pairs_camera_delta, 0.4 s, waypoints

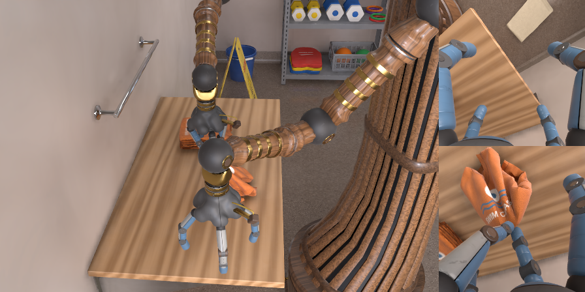R -35 22 1526, 3 82 58, -96 18 -20, 0, tips 0 -8 182, 116 0 177, 2 9 183, -116 0 177. L 0 252 1193, 3 82 58, 11 57 -81, 160, tips 0 90 179, 89 0 179, 0 -90 179, -89 0 179. Base. Camera 1080, -3 -82 -57

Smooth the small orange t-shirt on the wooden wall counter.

R: position x=-2 y=+1 z=+0 rotation rx=+0.0 ry=-0.1 rz=+0.1 thumb thumb_x=+0 thumb_y=+31 thumb_z=-21 index index_x=+1 index_y=+0 index_z=-1 middle middle_x=-2 middle_y=-45 middle_z=-31 ring ring_x=+0 ring_y=+0 ring_z=+0 | L: position x=+0 y=+0 z=+0 grip=+1 thumb thumb_x=+0 thumb_y=+0 thumb_z=+0 index index_x=+0 index_y=+0 index_z=+0 middle middle_x=-1 middle_y=+0 middle_z=+0 ring ring_x=+0 ring_y=+0 ring_z=+0 | base forward=+0 left=+0 turn_left=+0.0
